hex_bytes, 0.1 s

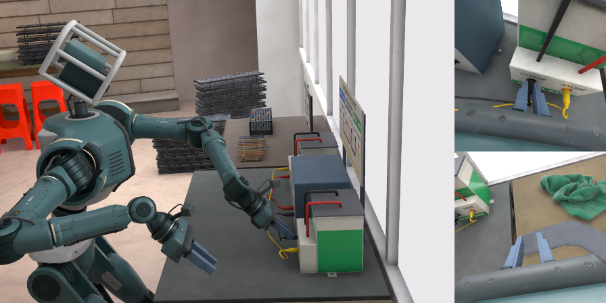R -83 685 1246, 71 70 -3, -5 0 -100, 26. L 132 776 1567, 70 72 -1, -1 -1 -100, 11. Base. Camera 1638, -2 31 95, 100 6 0

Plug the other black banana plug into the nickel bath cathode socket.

800800800800800800C2A7CF8157DB7E97E6808FF1800800800
